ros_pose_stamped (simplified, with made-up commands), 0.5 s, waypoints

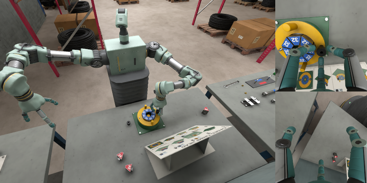R 385 -521 1153, 0 0 -100, 0 100 0, 142, tips 0 -82 147, 71 41 147, -71 41 147. L 415 126 951, -1 0 -100, -45 90 0, 37, tips 0 26 147, 23 -13 147, -23 -13 146. Base. Camera 860 -168 1702, -65 21 -73, 30 95 0
right_pose: {position: {x: 0.3848, y: -0.5212, z: 1.1529}, orientation: {x: -0.001, y: -1.000, z: -0.001, w: 0.001}}
right_gripper: {position: 0.1421}
right_thumb: {thumb_x: 0.0000, thumb_y: -0.0818, thumb_z: 0.1467}
right_index: {index_x: 0.0707, index_y: 0.0408, index_z: 0.1467}
right_middle: {middle_x: -0.0707, middle_y: 0.0408, middle_z: 0.1467}
left_pose: {position: {x: 0.4148, y: 0.1259, z: 0.9511}, orientation: {x: 0.229, y: -0.973, z: -0.002, w: 0.003}}
left_gripper: {position: 0.0367}
left_thumb: {thumb_x: 0.0000, thumb_y: 0.0260, thumb_z: 0.1467}
left_index: {index_x: 0.0229, index_y: -0.0131, index_z: 0.1466}
left_middle: {middle_x: -0.0231, middle_y: -0.0134, middle_z: 0.1464}
base: {forward: 0.0000, left: 0.0000, turn_left: 0.000}

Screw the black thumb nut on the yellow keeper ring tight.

right_pose: {position: {x: 0.3844, y: -0.5207, z: 1.1533}, orientation: {x: -0.001, y: -1.000, z: -0.001, w: 0.000}}
left_pose: {position: {x: 0.4149, y: 0.1262, z: 0.9515}, orientation: {x: 0.228, y: -0.974, z: -0.001, w: 0.002}}
left_gripper: {position: 0.0223}
left_thumb: {thumb_x: 0.0000, thumb_y: 0.0221, thumb_z: 0.1460}
left_index: {index_x: 0.0155, index_y: -0.0083, index_z: 0.1467}
left_middle: {middle_x: -0.0160, middle_y: -0.0097, middle_z: 0.1464}
base: {forward: 0.0002, left: -0.0002, turn_left: 0.001}
